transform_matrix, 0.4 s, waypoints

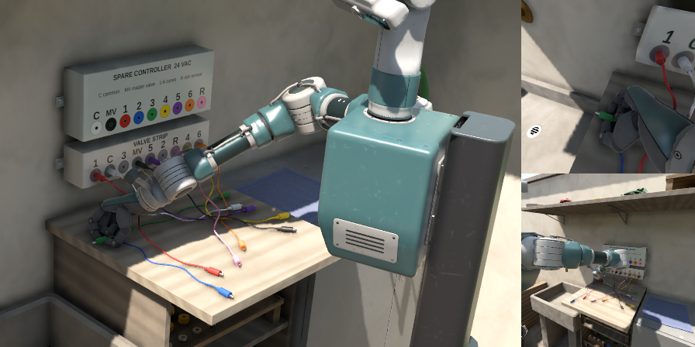R 659 -133 -4, 14 45 -88, 95 -30 0, 8, tips 18 31 106, 18 63 107, 7 43 74, -10 40 66, -21 39 59. Base. Camera -255 1251 864, 35 -86 -38, -91 -41 9
matrix: 0.267 0.953 0.145 0.659 0.842 -0.304 0.446 -0.133 0.469 0.003 -0.883 -0.004; gripper: 0.008; thumb: 0.018 0.031 0.106; index: 0.018 0.063 0.107; middle: 0.007 0.043 0.074; ring: -0.010 0.040 0.066; little: -0.021 0.039 0.059
base: 0.000 0.000 0.000

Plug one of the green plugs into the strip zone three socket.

matrix: 0.270 0.952 0.142 0.659 0.842 -0.305 0.445 -0.133 0.467 0.000 -0.884 -0.008; gripper: 0.000; thumb: 0.018 0.036 0.104; index: 0.019 0.058 0.105; middle: 0.007 0.043 0.069; ring: -0.010 0.040 0.061; little: -0.020 0.039 0.056
